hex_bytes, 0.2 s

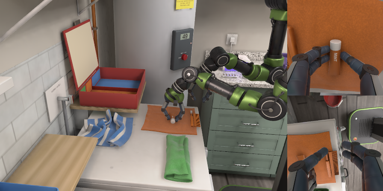R 288 550 1151, 0 100 0, 99 0 -13, 29, tips 0 -24 145, 12 22 146, -12 23 146. L 147 605 1054, 0 100 0, -99 0 13, 21, tips 0 20 146, 12 -19 147, -12 -19 147. Base. Camera 628, 0 42 91, 100 -1 0

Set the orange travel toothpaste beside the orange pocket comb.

800800800800800800C32800800800800800800800800800800800800800800800F388008017FC8007F37F88007F57FB800800800
